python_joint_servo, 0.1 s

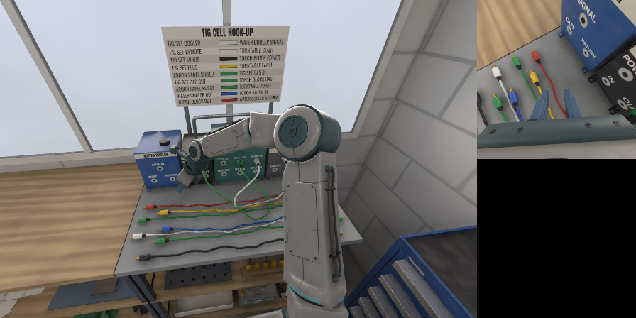R joints 18 36 49 102 -13 29 -33, 591 249 110, 23 44 -87, 88 -47 -1, 26. Torso joints 478. Base. Head -11 37. Camera 9 134 654, 79 -15 -60, -18 -98 0
arm.servo_j([0.317, 0.631, 0.850, 1.784, -0.222, 0.512, -0.576])
arm.gripper.move(0.026)
torso.move(0.478)
base.move(0.000, 0.000, 0.000)
head.move(-0.185, 0.641)

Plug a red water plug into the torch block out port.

arm.servo_j([0.212, 0.746, 0.900, 1.655, -0.269, 0.615, -0.692])
